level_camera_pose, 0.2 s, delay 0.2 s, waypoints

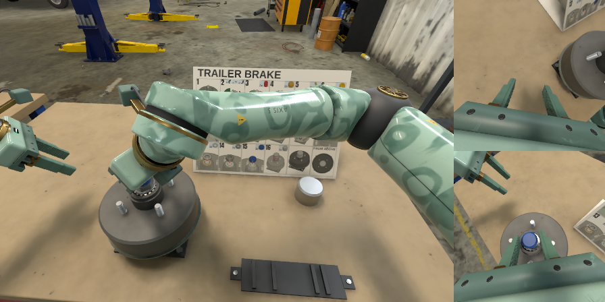R -160 292 265, -52 78 36, 56 -1 83, 38. L -370 341 341, 38 86 33, 64 1 -76, 56. Base. Head -12 42. Camera 1298, 0 67 74, 100 0 0
R460573316448578536556499583038 L408585335538586533564501424056 B500500500 E500500

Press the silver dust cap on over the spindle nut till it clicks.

R470565319449578536556499583038 L408585335538586534565501424056
